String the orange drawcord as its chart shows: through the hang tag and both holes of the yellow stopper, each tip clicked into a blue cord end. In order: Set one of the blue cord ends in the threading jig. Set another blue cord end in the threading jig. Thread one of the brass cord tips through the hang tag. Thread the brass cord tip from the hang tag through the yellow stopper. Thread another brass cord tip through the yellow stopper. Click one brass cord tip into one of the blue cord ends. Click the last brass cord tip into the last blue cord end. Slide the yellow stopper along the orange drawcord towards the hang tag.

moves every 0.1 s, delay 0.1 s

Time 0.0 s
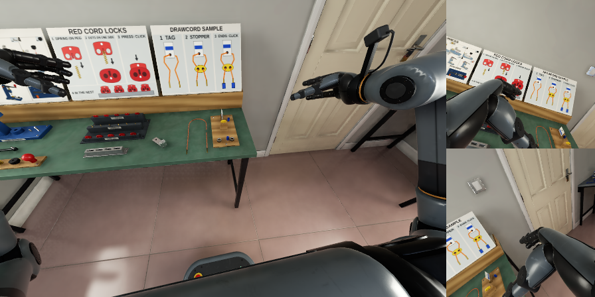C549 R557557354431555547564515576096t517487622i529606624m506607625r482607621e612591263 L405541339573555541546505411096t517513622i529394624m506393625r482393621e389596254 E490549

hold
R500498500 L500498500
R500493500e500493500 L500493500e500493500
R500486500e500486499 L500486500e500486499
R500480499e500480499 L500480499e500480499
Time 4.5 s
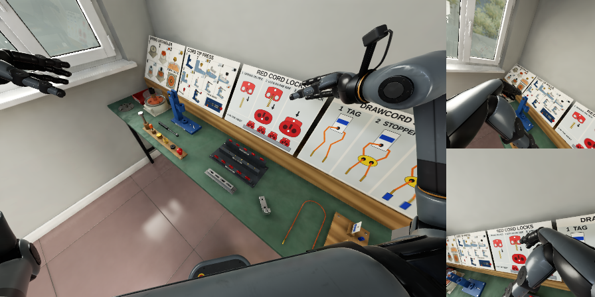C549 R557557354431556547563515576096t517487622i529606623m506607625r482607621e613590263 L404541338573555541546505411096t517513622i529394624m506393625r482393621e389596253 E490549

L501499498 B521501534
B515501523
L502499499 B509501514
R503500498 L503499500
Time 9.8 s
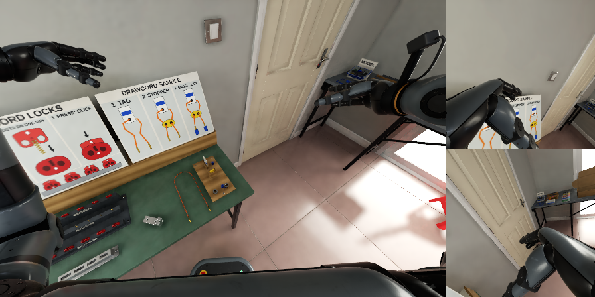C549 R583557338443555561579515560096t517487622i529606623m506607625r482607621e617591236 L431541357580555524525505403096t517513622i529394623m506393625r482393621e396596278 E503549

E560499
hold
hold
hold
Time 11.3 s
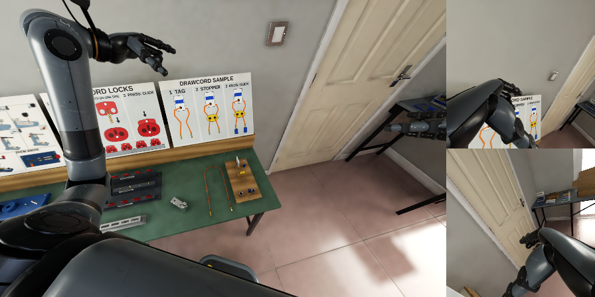C549 R603557318457556571590515542096t517487622i529606623m506607625r482607621e615591212 L459541368583555506504505400071t517513622i529395624m506454582r487459580e408596298 E515549

Lm500501495r500501493
Lr500500495
Rm500496500
Rm500476498r501485501
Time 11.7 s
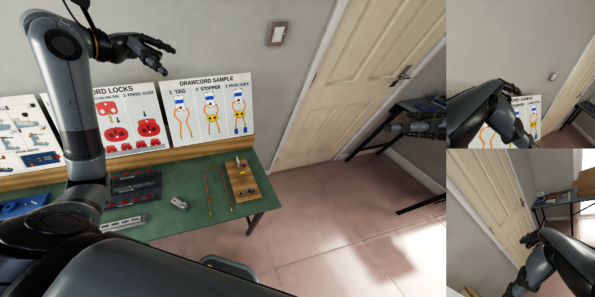C549 R603557318457556571590515542096t517487622i529606623m506607625r482607621e615591212 L459541368583555506504505400071t517513622i529395624m506456576r487460567e408596298 E515549

Rm500450481r504457493
Ri500499500m500445457r505439466
Rm500466458r503453449
Rm500488474r501479459
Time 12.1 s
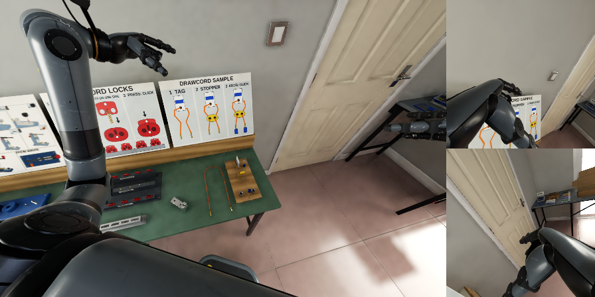C549 R603557318457556571590515542073t517487622i529605624m506549594r487550600e615591212 L459541368583555506504505400071t517513622i529395624m506456575r487460566e408596298 E515549

Rr500496481
Rm500499495r500499493
Rt500501500i499496501r500500496 Lt500498500i499504501
R496499499499497500500t500507502i499488502 L501502501500498501500t500493502i499512502
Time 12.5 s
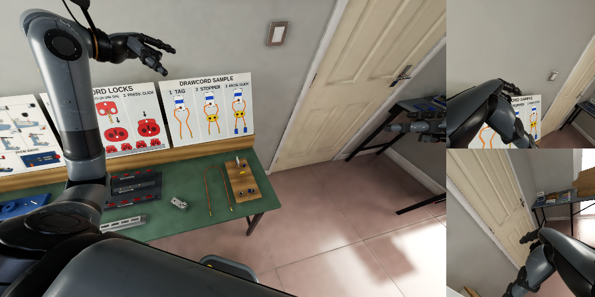C549 R603557318457556571590515542071t517487622i529605624m506544576r487540569e615591212 L459541368583555506504505400071t517513622i529395624m506456575r487460566e408596298 E515549

R491498498498494500500t500512502i499484499 L502504503500496502500t500488502i499516499
R485498497497490499500t500514501i499487496 L504508507499493503500t500487501i499513496
R479497496496486499500i499489489 L506513511499489505500i499511489
R474497495494484499500i499489486 L509516512500486507500i499511486
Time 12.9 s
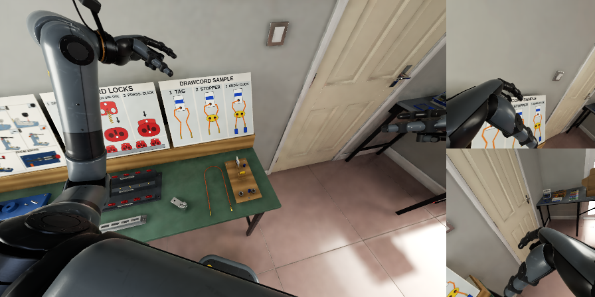C549 R597556316448559562583516554045t517502625i527585620m506544575r487540567e616589213 L460545371579559515515505401045t517498625i527415620m506456575r487460566e407596297 E515549

R472498494493483500500t500503495i499489489 L513518513501485509500t500497495i499511489
R472500493493482501500t500508490i499490495 L516517512504485510500t500492490i499510495
R473501492493482502500t500511485i499490499 L519516509506486511500t500488485i499510499
R473503491492482503500t500510488i499495500e502496515 L522514505508489512500t500489488i499512500
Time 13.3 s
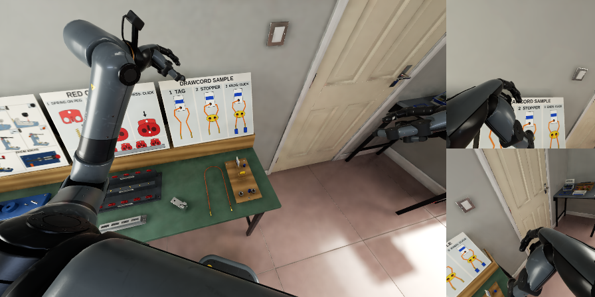C549 R584556313434564541566523571029t517512614i526570609m506544575r487540567e619585217 L466553377565569533535513407029t517489614i526430609m506456575r487460566e406595296 E515549

R473504491491483504500t500509493i499495500 L525511502511491512500t500490493i499505500
R474505491491484506500t500510498i500496500 L527509499513494512500t500490498i499505500
R476505491491486508500t500511499 L528508497514497512500t500489499
R477506492490487510500t500503499i499496498m500500499r500500499 L528507494515500512500t500490500
